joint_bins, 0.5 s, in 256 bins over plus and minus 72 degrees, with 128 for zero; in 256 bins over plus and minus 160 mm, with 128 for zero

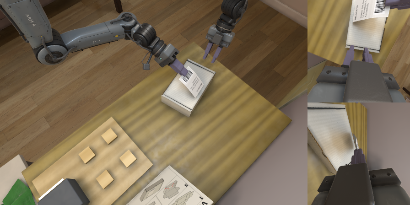R joints -10 10 -62 97 62 -24 -85, 379 -29 157, 87 -1 -50, 50 -1 87, 0. L joints 50 39 -82 88 -51 -7 35, 435 105 138, -1 -47 -88, -100 2 0, 28. Torso joints 787. Base. Camera 525 -438 814, -25 33 -91, 84 53 -4

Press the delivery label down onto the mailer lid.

128 128 129 122 125 131 133 1 136 102 120 118 112 106 148 76 128 128 128 128
